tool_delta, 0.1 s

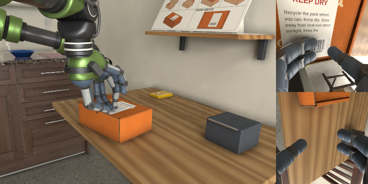R -59 169 559, 46 75 48, 52 -66 54, 45, tips 0 -32 146, 12 31 147, -12 30 147. L -81 237 711, 30 91 -28, 66 -41 -62, 15, tips 0 17 145, 12 -15 146, -12 -15 146. Base. Camera 1135, 1 26 97, 100 -3 0

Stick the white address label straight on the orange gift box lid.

R500500500500500500501t500500500i500500500m500500500 L499497505500500500501t500500500i500498501m500499501 B500500500
